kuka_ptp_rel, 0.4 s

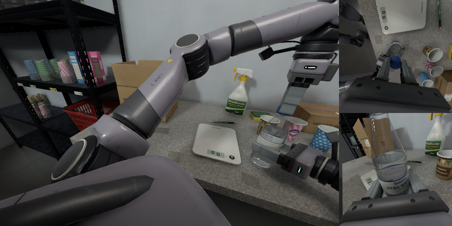R joints 83 -13 -99 35 0 46 -96, 522 238 76, -8 99 -13, 100 8 0, 62. L joints 124 24 -106 58 118 -105 -31, 524 221 219, 0 -1 -100, 90 43 0, 30. Torso joints 318. Camera 97 82 361, 38 80 -47, 90 -43 0

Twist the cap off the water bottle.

R: PTP_REL {A1 -0.08, A2 -0.01, A3 0.01, A4 -0.03, A5 -0.01, A6 0.01, A7 -0.08}
R: GRIP(58.4)
L: PTP_REL {A1 2.60, A2 -0.75, A3 -5.47, A4 0.47, A5 3.98, A6 2.17, A7 42.09}
L: GRIP(20.5)
